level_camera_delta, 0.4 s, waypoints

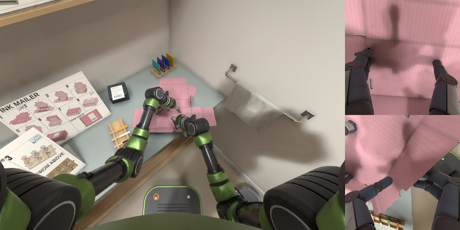R 39 765 377, -13 98 16, 63 21 -75, 39, tips 0 -28 130, 12 31 132, -12 26 130. L -26 784 518, -2 98 18, 100 2 2, 126, tips 0 76 145, 12 -74 147, -12 -74 146. Base. Head 0 58. Camera 801, 0 85 53, 100 0 0

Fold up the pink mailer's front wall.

R533479552499510498496t500500499i500491495m500500500 L499514498499500504492t500485506m500521506 B500500501
